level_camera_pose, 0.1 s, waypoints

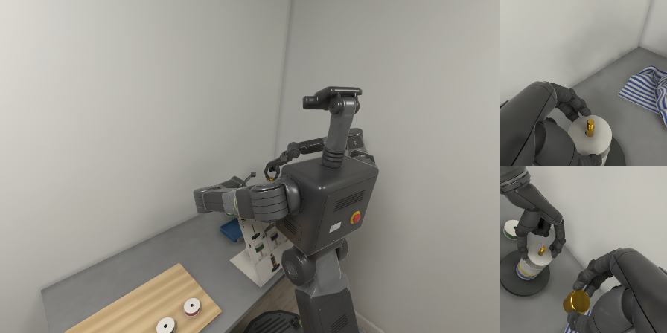R 163 608 1194, 0 100 0, -91 0 42, 23, tips 16 27 124, 24 65 126, 6 65 125, -11 43 56, -22 42 51. L 41 719 1164, 53 82 21, 37 0 -93, 42, tips 14 -18 124, 24 -77 125, 6 -72 124, -10 -40 61, -21 -39 55. Base. Camera 828, 2 41 91, 100 -6 0
R541652548500600500409500542023t500500500i500500500m500500500r500500500l500500500 L510680541553582521537500407042t500500500i500500500m500500500r500500500l500500500 B500500500

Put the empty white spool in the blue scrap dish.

R541652548500600500409500542009t501515496i498491498m500493497r501499500 L510669541553582521538499408026t502492499i499508499m500502499r500500498l500500498
